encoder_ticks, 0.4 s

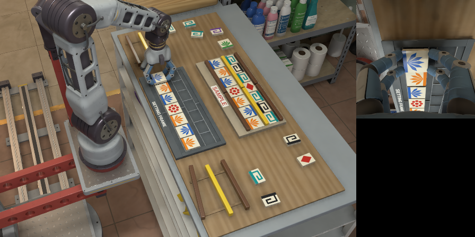R joints -29 -7 134 0 53 28, 591 148 42, -1 0 -100, 100 0 -1, 45, tips 18 -31 146, 18 31 146, -18 31 146, -18 -31 146. Torso joints 245. Base. Camera 245 -946 1165, 23 60 -77, 93 -36 0
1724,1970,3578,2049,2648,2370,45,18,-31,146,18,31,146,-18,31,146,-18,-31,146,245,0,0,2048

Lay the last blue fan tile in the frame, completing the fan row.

1724,1978,3587,2049,2631,2370,40,18,-30,146,18,30,146,-18,30,146,-18,-30,146,245,0,0,2048
